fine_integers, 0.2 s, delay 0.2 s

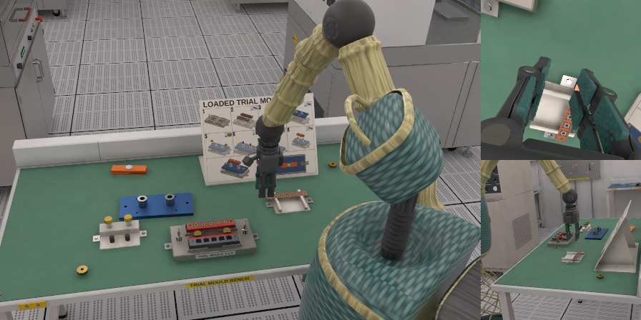R 637 -338 94, 0 1 -100, 81 -59 -1, 36. Base. Camera -223 731 1122, 56 -61 -56, -73 -69 3
63686,-33790,9360,-27906,-14199,-102,3568,0,0,0

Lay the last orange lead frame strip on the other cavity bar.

62169,-42749,6736,-27960,-14231,-54,3569,5,0,0
